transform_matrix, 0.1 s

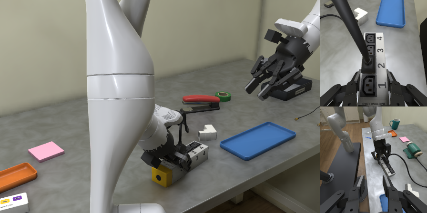R 317 -123 232, 3 76 -65, 100 -4 0, 42. L 391 64 35, 22 -58 -78, -94 -35 0, 50. Camera -302 483 546, 81 -43 -40, -47 -88 0
right matrix: 0.024 0.999 0.030 0.317 0.650 -0.038 0.759 -0.123 0.760 0.001 -0.651 0.232; gripper: 0.042
left matrix: 0.279 -0.935 0.219 0.391 -0.732 -0.354 -0.582 0.064 0.622 0.002 -0.783 0.035; gripper: 0.050

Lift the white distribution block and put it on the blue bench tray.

right matrix: 0.024 0.999 0.030 0.317 0.650 -0.038 0.759 -0.122 0.760 0.001 -0.650 0.231
left matrix: 0.279 -0.935 0.219 0.391 -0.732 -0.355 -0.582 0.065 0.622 0.002 -0.783 0.038; gripper: 0.040
